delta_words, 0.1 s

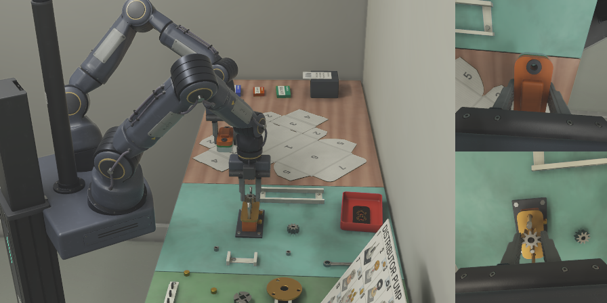R 35 967 1647, 0 100 0, 100 0 -9, 31. L -32 913 1900, 0 100 0, -100 0 10, 48. Base. Camera 1911, -1 45 89, 100 3 0

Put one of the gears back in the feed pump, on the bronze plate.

R down 15 tipaway 0 close 31 L up 2 close 10 B500500500
